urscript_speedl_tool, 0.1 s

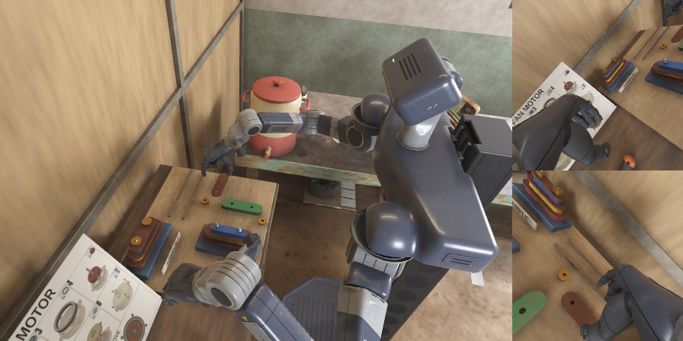R -108 827 853, 1 100 0, -100 1 -5, 49, tips 16 3 124, 15 90 126, 6 43 75, -10 40 66, -21 39 60. L -103 697 335, 1 100 0, 86 0 -52, 40, tips 15 -19 124, 21 -74 126, 4 -74 126, -12 -75 122, -27 -76 110. Base. Camera 912, 3 69 73, 100 -4 0

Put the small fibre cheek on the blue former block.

speedl(in_tool([-0.006, -0.021, 0.000, -0.01, 0.01, 0.58]), a=5) # right
rq_move(157) # right
set_thumb([0.001, 0.062, -0.084]) # right
set_index([0.000, -0.068, -0.109]) # right
set_middle([0.000, 0.000, 0.000]) # right
set_ring([0.000, 0.000, 0.000]) # right
set_little([0.000, 0.000, 0.000]) # right
speedl(in_tool([0.000, 0.000, 0.000, 0.00, 0.00, 0.00]), a=5) # left
rq_move(149) # left
set_thumb([0.000, 0.000, 0.000]) # left
set_index([0.000, 0.000, 0.000]) # left
set_middle([0.000, 0.000, 0.000]) # left
set_ring([0.000, 0.000, 0.000]) # left
set_little([0.000, 0.000, 0.000]) # left
set_base([0.000, 0.000, 0.00])
